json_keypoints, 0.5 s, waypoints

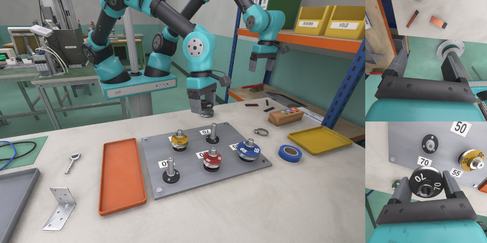R 756 32 115, 16 5 -99, 33 -95 0, 69. L 643 430 170, 1 0 -100, -26 -97 0, 78. Camera 1194 -289 380, -75 41 -52, 48 88 0
{"right": {"points": [737.3, 25.0, 233.7, 741.9, 73.8, 115.4, 771.0, -10.7, 115.4]}, "left": {"points": [640.9, 430.3, 290.3, 630.1, 382.8, 170.1, 655.2, 477.8, 170.5]}}

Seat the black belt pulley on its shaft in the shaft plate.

{"right": {"points": [796.2, 36.0, 227.3, 824.1, 71.9, 109.3, 810.4, -6.8, 109.1]}}
